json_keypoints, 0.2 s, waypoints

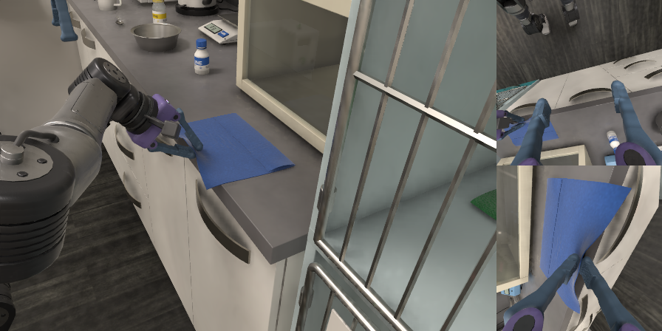R 587 -153 916, 70 1 -71, -71 0 -70, 3. L 438 151 1076, 0 0 -100, 0 100 0, 100. Camera 350 -750 1322, 43 70 -57, 87 -49 5
{"right": {"points": [503.1, -153.6, 1001.4, 595.6, -152.8, 924.1, 579.3, -152.8, 908.0]}, "left": {"points": [438.1, 150.8, 1196.2, 437.9, 210.7, 1076.1, 438.2, 90.7, 1076.2]}}

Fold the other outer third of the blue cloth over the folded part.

{"right": {"points": [503.3, -153.4, 1001.5, 594.7, -152.6, 923.1, 580.5, -152.6, 909.1]}}
